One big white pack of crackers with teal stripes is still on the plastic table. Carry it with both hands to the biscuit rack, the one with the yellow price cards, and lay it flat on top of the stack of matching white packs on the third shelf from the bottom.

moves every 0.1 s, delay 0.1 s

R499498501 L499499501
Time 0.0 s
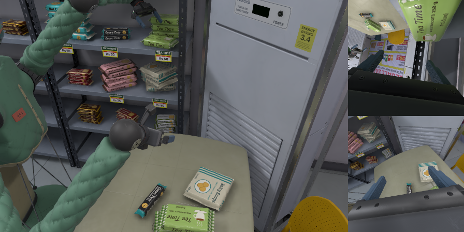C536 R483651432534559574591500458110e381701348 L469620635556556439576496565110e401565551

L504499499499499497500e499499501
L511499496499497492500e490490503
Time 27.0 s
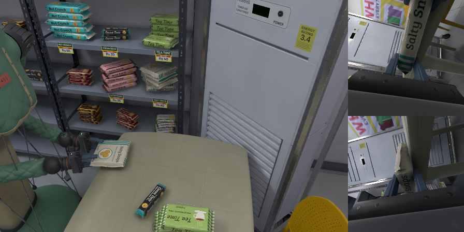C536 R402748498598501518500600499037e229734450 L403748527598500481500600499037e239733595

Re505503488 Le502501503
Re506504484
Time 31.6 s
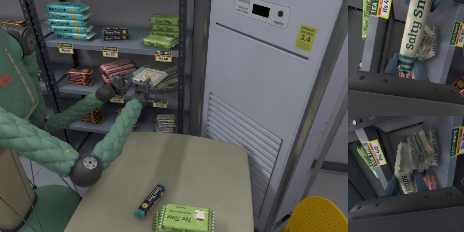C536 R463690595522502597500600498037e416684421 L438690608557501582500600498037e298753572

R510497534 L508499534
R511498534 L508499534
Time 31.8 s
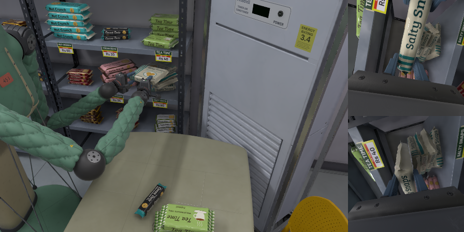C536 R466690605523501597500600499037e417685428 L440690618557501582500600498037e299753578

R510497534501501500500 L508499534
R510497534 L508499534
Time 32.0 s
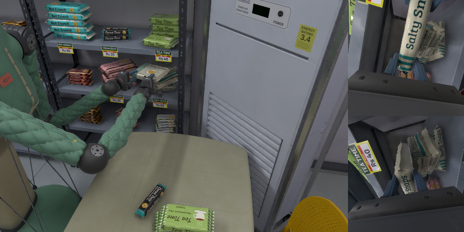C536 R468691610523501597500600499037e418684436 L442691623557501582500600498037e301753583

R510497533 L508499533e509497527
R510497532 L507499532e509497527
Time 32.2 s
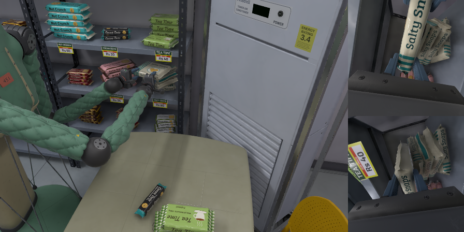C536 R470691619523501597500600499037e420683444 L445691632557501582500600498037e303753587

R508498527 L506500527e507497521
R506500518 L504502519e505498513
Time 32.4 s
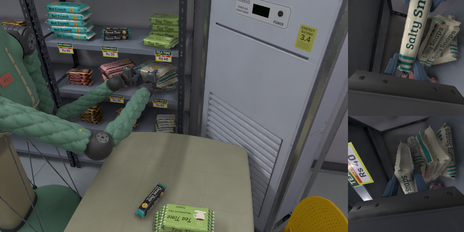C536 R472691626523501597500600499037e420682451 L447691639557501582500600498037e304752593

R503502508 L501503509e501499507
R501504501501501500512 L498506502501500501512e500500502
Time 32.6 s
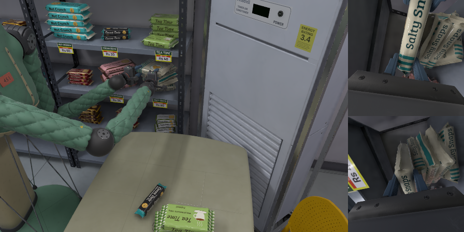C536 R474692630523501597500600499037e420681456 L448692643557500582500600499037e305751595

R500503499
hold
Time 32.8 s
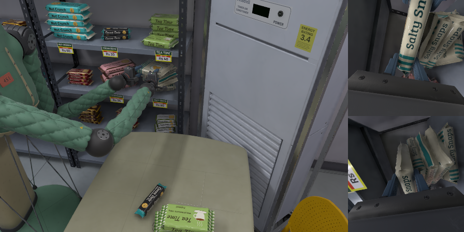C536 R474693630523500597500600499049e420683457 L448693643558500582500600500037e304751596

hold
hold
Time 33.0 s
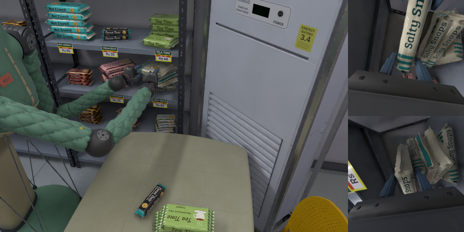C536 R474693630524501597500600499049e419683457 L447693643557500582500600500049e304751596

L500499499
hold
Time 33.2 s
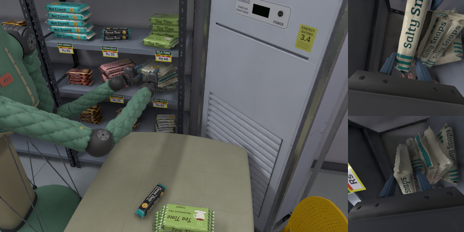C536 R474694630524501597500600499049e419684458 L447694643557501582500600500049e304751596

hold
hold
hold
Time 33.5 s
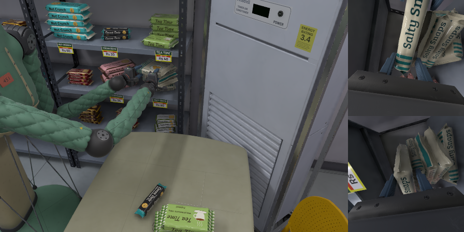C536 R474694630524501597500600499049e419684457 L448694643557501582500600500049e304751596

hold
R498498499 L498498498
R497497499 L498497498
L498497498
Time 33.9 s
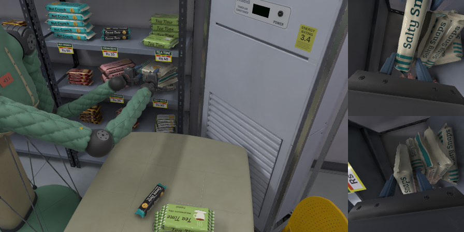C536 R474694630524501597500600499049e419684457 L447694643557501582500600500049e304751596

hold
R498498499
hold
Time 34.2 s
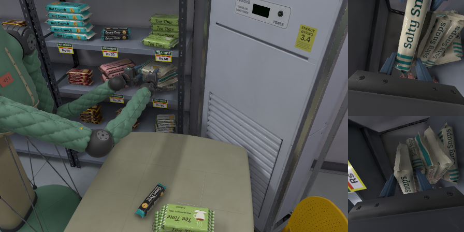C536 R474693630524501597500600499049e419684457 L447693643557501582500600500049e304751595

R498498497 L498498498
R496497494 L496497494
R494496490 L494496489
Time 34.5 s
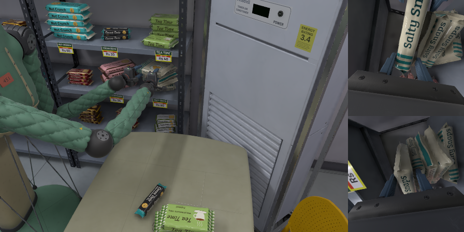C536 R473693629524501597500600499049e419684457 L447693643557501582500600500049e304751595

R491495485 L491496484
R490496481 L490496482
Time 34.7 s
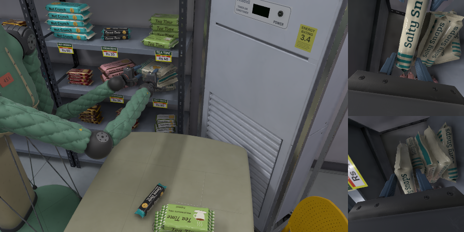C536 R473693628524501597500600499049e419685455 L447693641557501582499600500049e303752594

R490498481 L491497482
R491498485500499500460 L493498484500500500460
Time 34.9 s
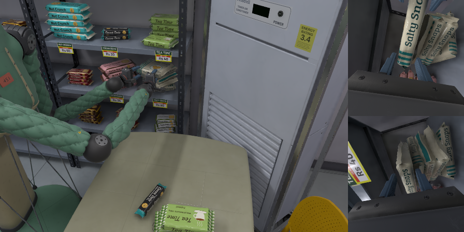C536 R471692625524501597500600499049e418686451 L445693638558501582500600500049e301752592

R494498490500499500460 L496498488500500500460
R496498495500500500460 L499498493500500499460
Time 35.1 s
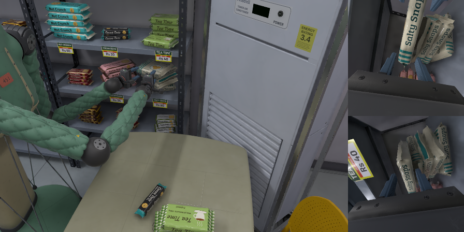C536 R469692621524501597500600499049e418686447 L443692634557501582499600500049e300752589

R498499497500500500476 L501498496500500499474
R499498500 L502498499
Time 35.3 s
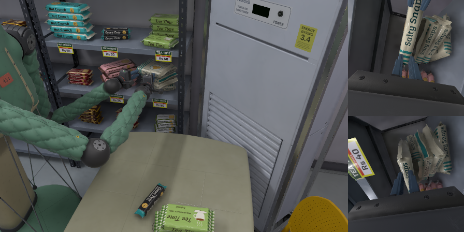C536 R468692620523501597500600499013e418686446 L443692632557501582499600499015e300752588

R500498501 L503498501
R500499503 L503498503
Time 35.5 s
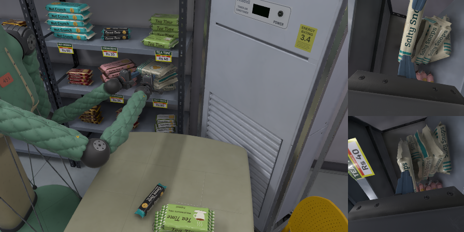C536 R468692620523501597500600499000e418686446 L443692632557501582500600499000e301753588

R502498505 L502498504
R503498507 L502498506
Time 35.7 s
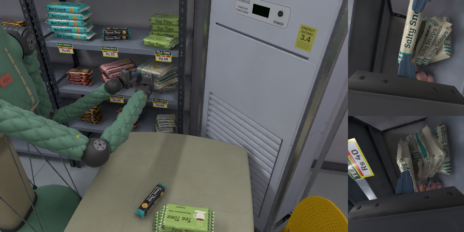C536 R469692620523501597500600499000e418686446 L444692633557500582500600499000e302753588

R503498509 L503498509
R503498511 L504498511
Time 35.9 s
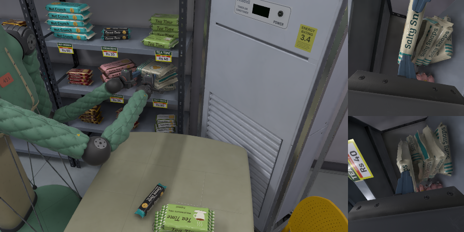C536 R470692622523501597500600499000e419685448 L445692634557500582500600499000e302752589

R503498513 L504499513
R504498516 L504499515
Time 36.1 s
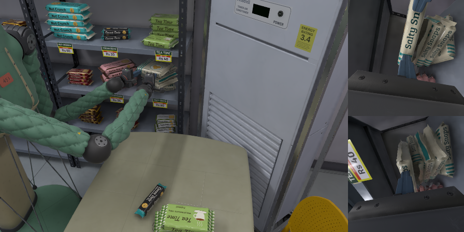C536 R470692623523501597500600499000e419685451 L446692636557500582500600499000e303752591

R504498518 L504498517e508497516
R505498518 L505498518
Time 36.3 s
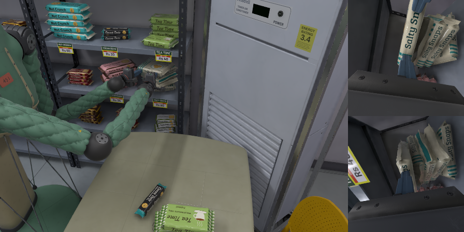C536 R471692627523501597500600499000e419684454 L447692640557500582500600499000e304752593

R504498517 L505498517
R504497515 L504498516
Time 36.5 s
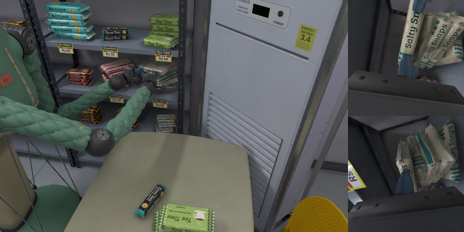C536 R473692631523501597500600499000e419683459 L448692643557500582500600499000e305751596

R503498513 L503498513
R502498510 L502498509
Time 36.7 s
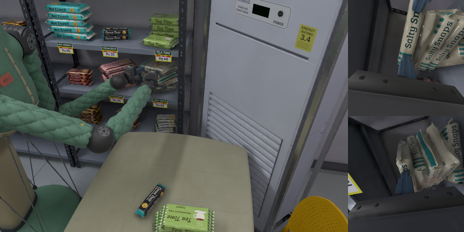C536 R474692635523501597500600499000e420682462 L449692647557500582500600499000e306751598

R501498507 L501498506
R500498504 L500498504
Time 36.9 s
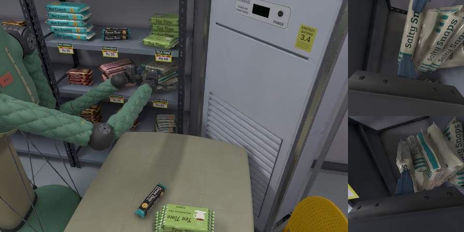C536 R475692637523501597500600499000e420681465 L450692649557500582500600499000e307751600

hold
hold
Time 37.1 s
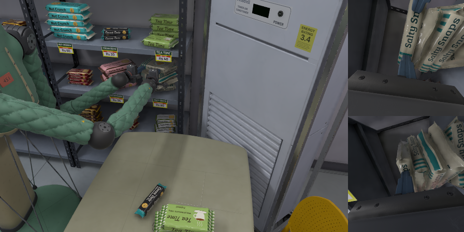C536 R475692638523501597500600499000e420681466 L450692651557500582500600499000e307750600

hold
R495498487 L495498487
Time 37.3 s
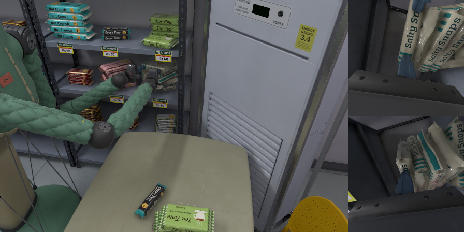C536 R475692639523501597500600499000e420681466 L450692651557500582500600499000e307750600

R491498473 L491498474
R487498459 L487498459
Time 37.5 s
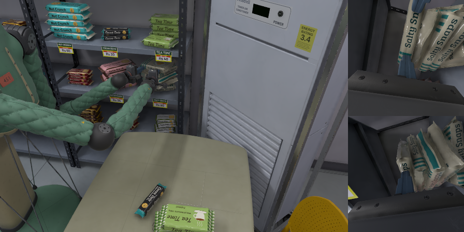C536 R474692635523501597500600499000e420681464 L449693648558501582500600499000e306751599

R484497452501500500540 L485497451500500500540e493505472
R483498450501500500540 L484497449500500500540e491504471
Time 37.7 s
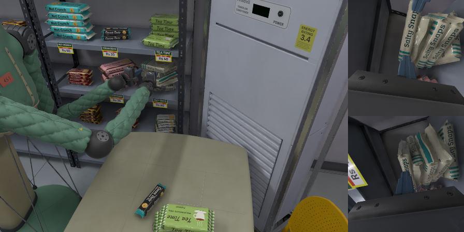C536 R472692629523501597500600499000e419684455 L447692641558501582500600499000e304752594

R483499450500500500540 L483498450501500500540e491503469
R483499451500499500540 L483499451501500500540e490503468
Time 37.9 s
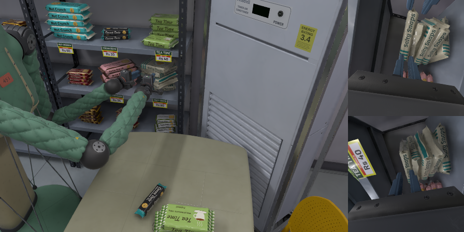C536 R467692616524500597500600500029e417687445 L443692628558501582500600499023e302753588

R484498453500499500540 L485499453500500500540e492502470
R487498461 L488498461500500500528e495501475
